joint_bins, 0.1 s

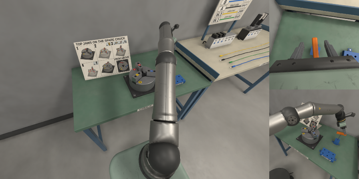R joints 27 64 -6 30 -22 61 52, 708 -476 1001, 17 -57 -80, -96 -28 0, 60. Torso joints 480. Camera 5 122 1487, 60 -23 -77, -36 -93 0

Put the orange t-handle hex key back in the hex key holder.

125 110 126 155 126 120 132 140 128
